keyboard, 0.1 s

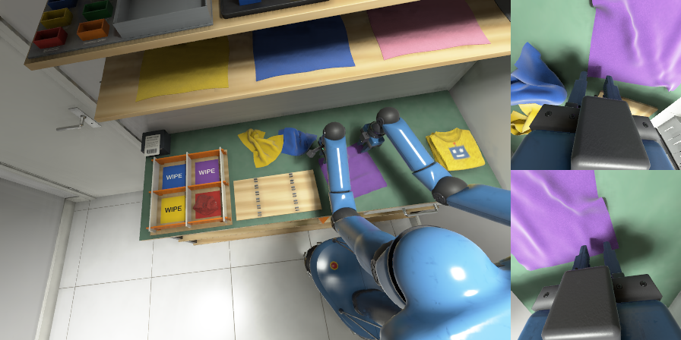R 383 995 506, -10 99 -1, -24 -1 97, 29. L 206 985 457, 1 100 3, 28 2 -96, 33. Base. Camera 1044, -10 92 38, 99 11 0

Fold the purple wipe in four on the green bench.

R> d1 f3 w8 q3 l1 z4 L> d1 f7 e1
